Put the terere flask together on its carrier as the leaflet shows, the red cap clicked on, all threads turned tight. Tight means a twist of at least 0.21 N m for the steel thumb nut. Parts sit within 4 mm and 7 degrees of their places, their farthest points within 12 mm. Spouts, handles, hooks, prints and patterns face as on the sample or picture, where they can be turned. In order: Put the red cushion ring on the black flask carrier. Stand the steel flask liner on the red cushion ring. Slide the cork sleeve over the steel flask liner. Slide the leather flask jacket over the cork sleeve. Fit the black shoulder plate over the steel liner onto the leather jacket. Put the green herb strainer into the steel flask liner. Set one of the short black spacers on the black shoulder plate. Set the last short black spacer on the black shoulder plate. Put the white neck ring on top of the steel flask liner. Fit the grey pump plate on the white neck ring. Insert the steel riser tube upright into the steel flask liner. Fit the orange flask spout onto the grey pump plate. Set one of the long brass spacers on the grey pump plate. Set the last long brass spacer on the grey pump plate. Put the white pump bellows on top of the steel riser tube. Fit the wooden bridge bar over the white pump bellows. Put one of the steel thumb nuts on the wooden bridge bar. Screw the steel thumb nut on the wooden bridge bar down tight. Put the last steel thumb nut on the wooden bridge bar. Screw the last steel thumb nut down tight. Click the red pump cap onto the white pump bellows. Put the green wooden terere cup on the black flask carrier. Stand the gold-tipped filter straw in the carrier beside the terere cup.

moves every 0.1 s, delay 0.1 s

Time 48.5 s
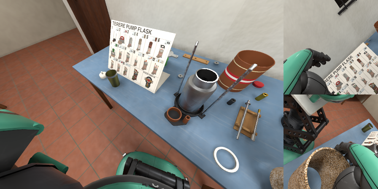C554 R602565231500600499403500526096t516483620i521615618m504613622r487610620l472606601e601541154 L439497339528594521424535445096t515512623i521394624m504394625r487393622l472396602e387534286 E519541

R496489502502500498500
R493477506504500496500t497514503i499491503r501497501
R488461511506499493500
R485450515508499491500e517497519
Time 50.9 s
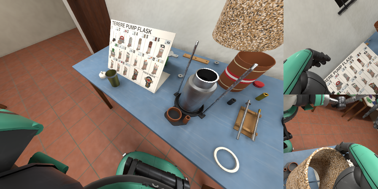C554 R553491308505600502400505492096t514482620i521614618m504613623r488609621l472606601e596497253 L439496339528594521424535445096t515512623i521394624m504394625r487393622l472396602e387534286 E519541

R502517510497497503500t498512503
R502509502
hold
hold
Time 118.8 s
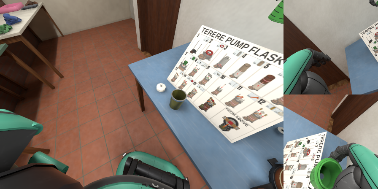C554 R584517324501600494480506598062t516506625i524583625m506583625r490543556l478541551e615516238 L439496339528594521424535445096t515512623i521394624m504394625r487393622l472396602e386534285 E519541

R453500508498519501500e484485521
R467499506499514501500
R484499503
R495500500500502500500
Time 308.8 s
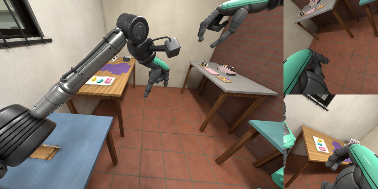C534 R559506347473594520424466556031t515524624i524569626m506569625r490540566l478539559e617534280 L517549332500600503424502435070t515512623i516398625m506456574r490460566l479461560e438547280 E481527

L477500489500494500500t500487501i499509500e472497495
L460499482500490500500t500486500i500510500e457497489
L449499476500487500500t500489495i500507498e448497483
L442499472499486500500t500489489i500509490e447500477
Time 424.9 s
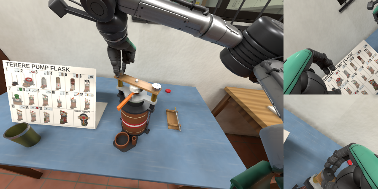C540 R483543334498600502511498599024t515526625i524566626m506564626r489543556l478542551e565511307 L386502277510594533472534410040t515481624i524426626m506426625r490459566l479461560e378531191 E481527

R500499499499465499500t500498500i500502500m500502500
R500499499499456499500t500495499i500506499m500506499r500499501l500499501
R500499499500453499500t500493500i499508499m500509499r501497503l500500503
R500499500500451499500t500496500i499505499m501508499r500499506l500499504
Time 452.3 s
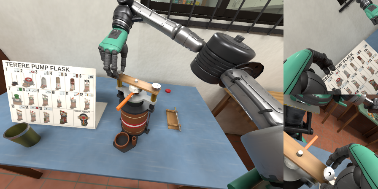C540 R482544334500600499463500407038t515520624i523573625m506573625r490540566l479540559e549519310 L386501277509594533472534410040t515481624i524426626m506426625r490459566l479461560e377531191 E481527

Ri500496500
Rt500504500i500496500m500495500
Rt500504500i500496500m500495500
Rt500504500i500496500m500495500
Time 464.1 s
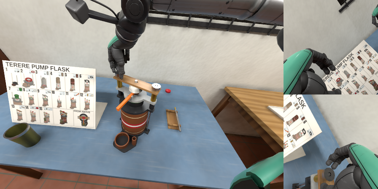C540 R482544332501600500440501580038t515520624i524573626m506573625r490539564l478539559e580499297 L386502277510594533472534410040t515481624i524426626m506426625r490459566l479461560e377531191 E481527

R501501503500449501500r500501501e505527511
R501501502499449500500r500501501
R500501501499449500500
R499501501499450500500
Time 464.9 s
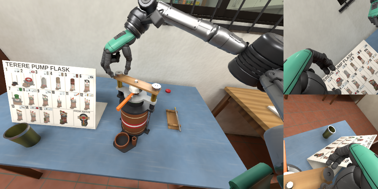C540 R482544333500600500409500460038t515520624i524573626m506573625r490540566l479539559e573517307 L386502277510594533472534410040t515481624i524426626m506426625r490459566l479461560e378531191 E481527

R501499500500499500500
R501500500
hold
Rt500503500i500496500m500497500
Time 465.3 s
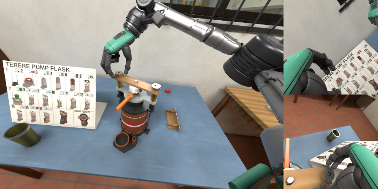C540 R482544333500600500411500454038t515520624i524573626m506573625r490540566l479539559e572517308 L386502277509594533472534410040t515481624i524426626m506426625r490459566l479461560e377531191 E481527

Rt500505500i500494500m500495500
Ri500494500m500495500
Rt500504500i500494500m500495500
Rt500504500i500494500m500495500
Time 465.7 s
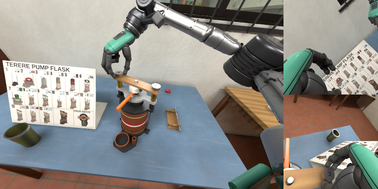C540 R482545333500600500411500455029t515524624i524568626m506569626r490540566l479539559e572517308 L386502277510594533472534410040t515481624i524426626m506426625r490459566l479461560e378531191 E481527

Rt500504500i500494500m500495500
Rt499500500i500498500m500499500
Rt501514496i499492497m500493497r500500499l500500499
Rt503528490i498486495m499487494r500500497l500500497
Rt504537484i497481492m499482491l501500497
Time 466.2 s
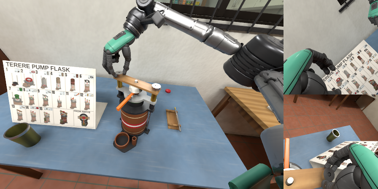C540 R482545333500600500411500455022t515527624i524563626m507565625r490540565l478539559e572517308 L386502277510594533472534410040t515481624i524426626m506426625r490459566l479461560e378531191 E481527

R500499500r500500497
Rt504536484i496480492m499482491r500500497l501501498
Ri496481493m499482492l500500498
Rr500500497l500500498
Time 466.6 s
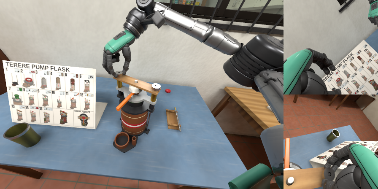C540 R482545333500600500411500455020t516529624i524562625m506564625r490540561l479540555e572517308 L386502277509594533472534410040t515481624i524426626m506426625r490459566l479461560e377531191 E481527

Rl500500498
R500499500500501500500i497480492r500501497l500501498
R500499500500509499500
R500499500500518499500
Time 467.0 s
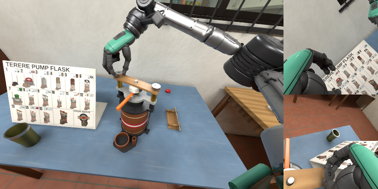C540 R482545333500600500410500456020t516529624i524562625m506564625r490541558l479540553e572517308 L386502277510594533472534410040t515481624i524426626m506426625r490459566l479461560e377531191 E481527

R500499500500522500500r499501498l500501498e518493493
R501499500500521501500
R500499500500514500500
Rm499481491r500502499
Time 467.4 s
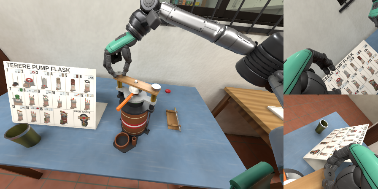C540 R482545333500600499401500484020t514529624i524562625m506565625r490542556l478542551e578516305 L386502277510594533472534410040t515481624i524426626m506426625r490459566l479461560e378531191 E481527

hold
hold
R501499500500509500500
R501499500500519500500
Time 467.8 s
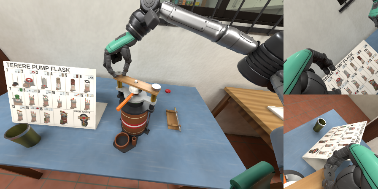C540 R482545333501600499401501487020t514529624i524562625m507564625r490543556l478542551e579515305 L386502277510594533472534410040t515481624i524426626m506426625r490459566l479461560e378531190 E481527

R501499500500523500500e512489491
R500499500500521500500
R500499500500513500500
R501499500501505500500
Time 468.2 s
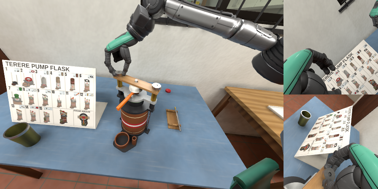C540 R482544333500600499401501517020t514529624i524562625m507564625r490543556l478542551e583511302 L386501277510594533472534410040t515481624i524426626m506426625r490459566l479461560e377531191 E481527

hold
hold
R501499500500509500500
R501499500500519500500
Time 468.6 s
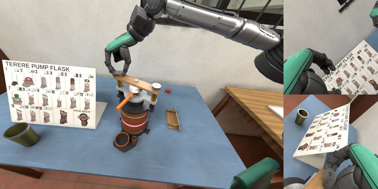C540 R482544333500600500402500520020t514529624i524562625m507565625r490543556l478542551e584511301 L386501277510594533472534410040t515481624i524426626m506426625r490459566l479461560e378531191 E481527

R500499499500523500500t507536484
R500499499500521500500e501486493
R501499500500514500500
R501499500
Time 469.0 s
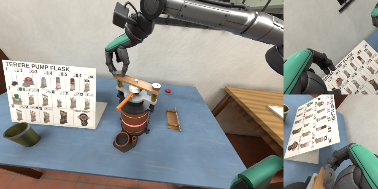C540 R482545333500600500412500548019t511529624i524561625m507566625r490543556l478542551e585507299 L386501277510594533472534410040t515481624i524426626m506426625r490459566l479461560e378531191 E481527

Rt512536484i496483493m498479490
hold
R501499500500501500500
R501499500500508500500
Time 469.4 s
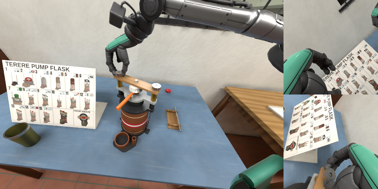C540 R482545333500600500413500550019t511529624i524561625m507566625r490543556l478542551e585505298 L386501277510594533472534410040t515481624i524426626m506426625r490459566l479461560e378531191 E481527

R501499500500515500500
R501499499500518500500t513536484
R501499499500517500500
R501499499500511499500
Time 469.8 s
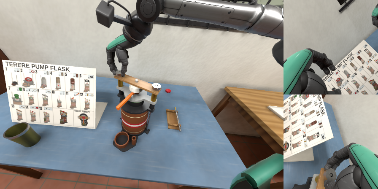C540 R482545333500600500424500565019t510529624i523560625m507567626r490543556l478542551e584503297 L386501277510594533472534410040t515481624i524426626m506426625r490459566l479461560e378531191 E481527

Rt516536484m497476489
R501499500500502500500
hold
Rt517536483m504480491
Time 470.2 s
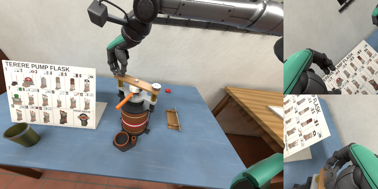C540 R482545333500600500429500570018t510530623i524560625m500564625r490543556l478542551e583502297 L386501277510594533472534410040t515481624i524426626m506426625r490459566l479461560e377531191 E481527

hold
hold
hold
hold
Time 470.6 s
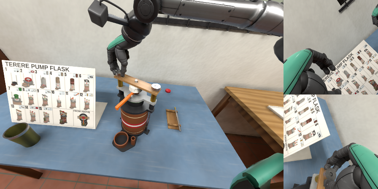C540 R482545333500600500429500570018t512530624i524561625m503565626r490543556l478542551e583502297 L386501277509594533472534410040t515481624i524426626m506426625r490459566l479461560e377531191 E481527

Ri496482493m502479490
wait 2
Rt514531487i496484494m501482492
Rt506514496i498493498m501492497
Rt500499500i500501500m499500500
Rt500499500m500501500
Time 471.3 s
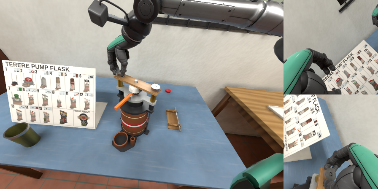C540 R482544333500600500429500570020t512529624i525561626m504566626r490543556l478542551e583502297 L386501277509594533472534410040t515481624i524426626m506426625r490459566l479461560e377531191 E481527

Rt501498500i500502500m500501500
Rt501499500i500502500m500502500
Rt501496500i500505500m500504500
Rt502491500i500512499m501510499r500499502l500499501
Rt502492500i499510499m502507499r500498506l500498505
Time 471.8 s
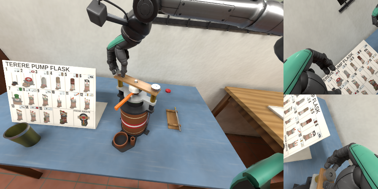C540 R482544333500600500429500571027t512526624i525565626m504570626r490543556l478542551e583502297 L386501277510594533472534410040t515481624i524426626m506426625r490459566l479461560e377531191 E481527

Rt502496500i499506500m502502499r500498504l500499504
Rr500499506l501499506
Rr500499505
Rr500499505l501499504
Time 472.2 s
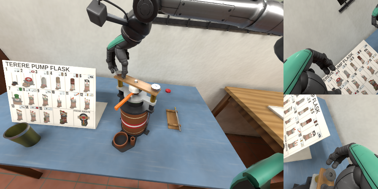C540 R482544333500600500429500571042t514519624i524575625m506575625r490541561l478540556e583502297 L386501277510594533472534410040t515481624i524426626m506426625r490459566l479461560e377531191 E481527

Rr500500502
Rr500500501
R500499500t501498500i500502500m500502500
R500491499t501492500i500508500m500508500
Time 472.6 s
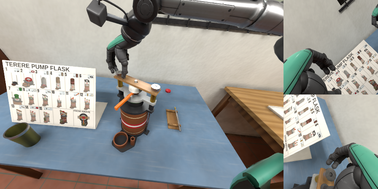C540 R482544333500600500429500571041t514519624i524575625m506575625r490540566l479539560e583502297 L386501277510594533472534410040t515481624i524426626m506426625r490459566l479461560e377531191 E481527

R501481500t500490500i500510500m500510500e498492496
R512477510500503500500
R527481523500506500500
R540489535499509500500
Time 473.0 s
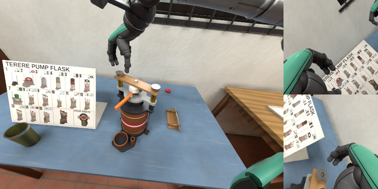C540 R485537336500600500431500573060t515509624i524585625m506585625r490540566l479539560e584500296 L386501277510594533472534410040t515481624i524426626m506426625r490459566l479461560e378531191 E481527

R547496542499511500500e520509494
R549500544500512500500e519509494
R549500543501512500500e517509494
R549500542500512499500e513509496
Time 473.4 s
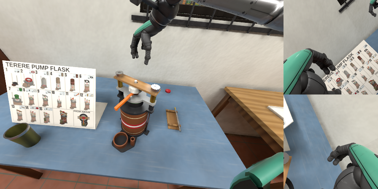C540 R504536353500600499444500583062t514509624i524585625m506585625r490540566l479539560e591504293 L386502277509594533472534410040t515481624i524426626m506426625r490459566l479461560e377531191 E481527

R549500543500512499500e509509498
R549500544500512500500e506507499
R549501544500512500500e503506501
R549504543501512500500e501505502
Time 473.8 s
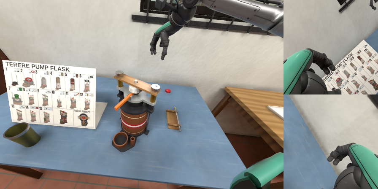C540 R525536371499600499459501591062t514509624i524585625m506585625r490540566l479539560e596507292 L386502277510594533472534410040t515481624i524426626m506426625r490459566l479461560e377531191 E481527

R547509541501512499500
R542525536501513499500
R534539531501513500500
R527553524500513500500
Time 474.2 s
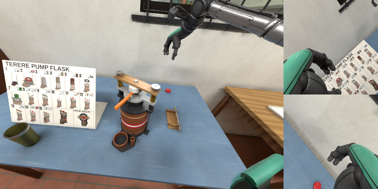C540 R544543387500600499476501597062t514509624i524585625m506585625r490540566l479539560e596510294 L386501277510594533472534410040t515481624i524426626m506426625r490459566l479461560e377531191 E481527

R522558519500513499500e502515504
R520560517501512499500e500512504
R519559516501511500500
R519560516500512500500
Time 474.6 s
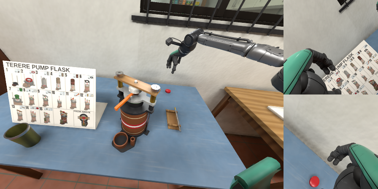C540 R554568396500600499494501600062t514509624i524585625m506585625r490540566l479539560e596517296 L386502277509594533472534410040t515481624i524426626m506426625r490459566l479461560e377531191 E481527

R518560517501512500500
R518559516501511500500
R517557514500510500500e485520512
R511547509500507500500e487519510
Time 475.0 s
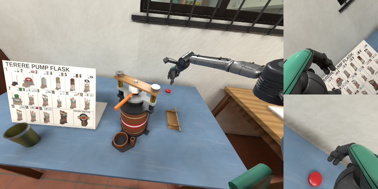C540 R562593402500600499510501599062t514509624i524585625m506585625r490540566l479539560e593526300 L386502277509594533472534410040t515481624i524426626m506426625r490459566l479461560e377531191 E481527

R504535504e493517505
R501519501501501500500e498512502
hold
hold
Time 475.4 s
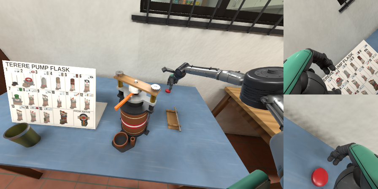C540 R564606404500600499515501599062t514509624i524585625m506585625r490540566l479539560e589533303 L386502277509594533472534410040t515481624i524426626m506426625r490459566l479461560e377531191 E481527

R500499500
R500500500
R500508500
R499517501
R499522501
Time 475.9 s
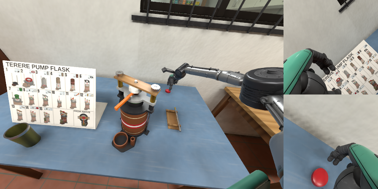C540 R564607404500600499515501599062t514509624i524585625m506585625r490540566l479539560e589533304 L386502277510594533472534410040t515481624i524426626m506426625r490459566l479461560e377531191 E481527

R499520500
R500513499
hold
R500500500
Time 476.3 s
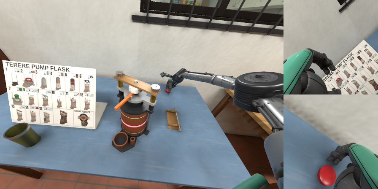C540 R564615404499600499515501599062t514509624i524585625m506585625r490540566l479539560e587537305 L386502277509594533472534410040t515481624i524426626m506426625r490459566l479461560e377531191 E481527

R500500500500500499500
hold
hold
Rt501504500i500498500m500499500
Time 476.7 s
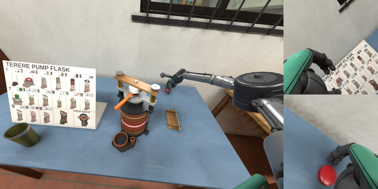C540 R564615404500600499515501599062t514509624i524585625m506585625r490540566l479539560e587537305 L386502277510594533472534410040t515481624i524426626m506426625r490459566l479461560e377531191 E481527

Rt501507500i500495500m500495500
Ri500495500
Rt500505500i500495500m500495500
Rt500504500i500495500m500495500
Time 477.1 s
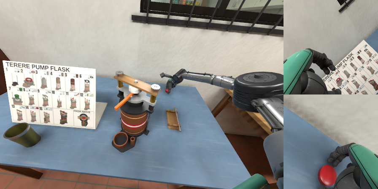C540 R564615404500600499515501599051t515515624i524581625m506581625r490540566l479539560e587537305 L386502277510594533472534410040t515481624i524426626m506426625r490459566l479461560e377531191 E481527

Ri500495500m500495500
Rt500503500i500495500m500496500
Rt500503500i500495500m500496500
Rt500503500i500495500m500496500
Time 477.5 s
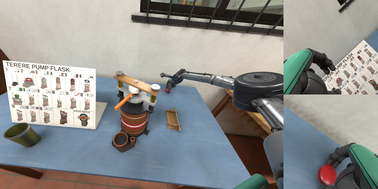C540 R564615404500600499515501599042t515518624i524575625m506575625r490540566l479539560e587537305 L386502277510594533472534410040t515481624i524426626m506426625r490459566l479461560e377531191 E481527

Rt500499500i500495500m500496500
Rt500502500i500498500m500499500
Rt501515498i499494499m500495499r500500498l500501498
Rt502526494i498490497m500491497r500500497l501500497
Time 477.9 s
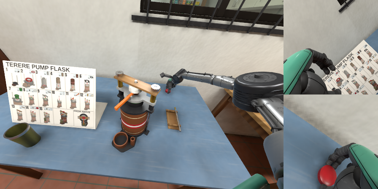C540 R564615404500600499515501599040t515518624i524572626m506573625r490540566l479539560e587537305 L386502277510594533472534410040t515481624i524426626m506426625r490459566l479461560e377531191 E481527

Rt502529492i498487497m500488496r500500497l501500497
Rt502529492i498484496m500486495r500500497l501500497
Rt502528492r500500497
R500499500r500500497l500500498
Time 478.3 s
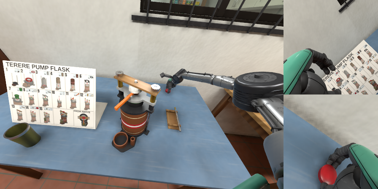C540 R564615404500600499515501599036t515521624i524572625m506572625r490540562l479539556e587537305 L386502277510594533472534410040t515481624i524426626m506426625r490459566l479461560e377531191 E481527

R500492500r500500497l500500498
R500482500
R500476500r500501498l500501498
R500476499e505489497
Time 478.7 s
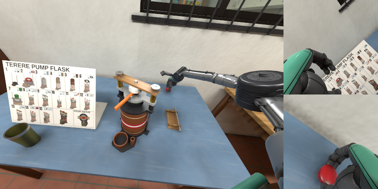C540 R564610404500600499515501599036t515521624i524572625m506572625r490540559l479539553e588536304 L386502277510594533472534410040t515481624i524426626m506426625r490459566l479461560e377531191 E481527

R500484499e502490499
R500493500r499501499l500501499
hold
hold
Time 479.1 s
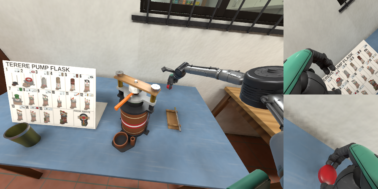C540 R564605404500600499515501599036t515521624i524572625m506572625r490541557l478541552e589532304 L386502277510594533472534410040t515481624i524426626m506426625r490459566l479461560e377531191 E481527

R498489497500495500500r500501499l500501499
R495477493500489500500
R492461489500481500500
R489450486500475500500
